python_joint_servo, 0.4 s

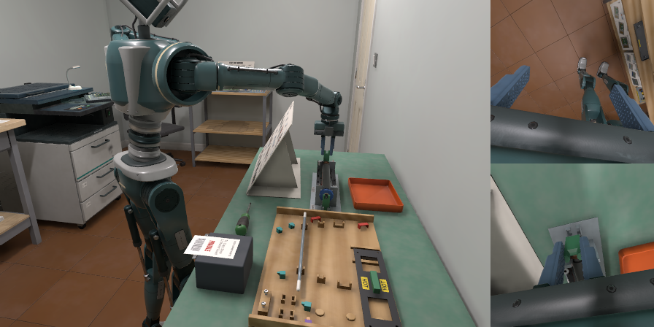R joints 86 31 -112 48 -76 71 -24, 601 -324 97, -1 0 -100, 62 -78 0, 21. L joints -31 114 31 121 107 -78 42, 367 327 270, 0 0 -100, 0 -100 0, 110. Torso joints 510. Base. Camera -447 -1125 532, 58 73 -35, 78 -62 -1
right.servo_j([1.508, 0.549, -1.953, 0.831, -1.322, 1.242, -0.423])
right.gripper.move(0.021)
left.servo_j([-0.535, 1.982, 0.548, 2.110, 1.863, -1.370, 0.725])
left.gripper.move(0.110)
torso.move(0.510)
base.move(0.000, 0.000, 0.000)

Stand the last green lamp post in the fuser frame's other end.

right.servo_j([1.454, 0.523, -1.950, 0.781, -1.328, 1.195, -0.448])
right.gripper.move(0.000)
